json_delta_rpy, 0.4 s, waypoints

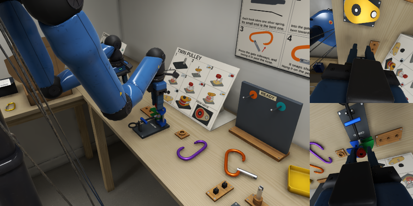R 498 -1 115, 1 0 -100, 22 98 0, 35. L 446 204 146, 10 0 -99, 99 -9 10, 27. Base. Camera -83 -731 652, 53 69 -49, 78 -63 -4

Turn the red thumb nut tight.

{"right": {"position": {"x": 0.2, "y": -0.1, "z": -0.4}, "rotation": {"roll": 0.0, "pitch": 0.2, "yaw": 0.4}, "grip": 0.00}, "left": {"position": {"x": -0.1, "y": 0.0, "z": 0.0}}}
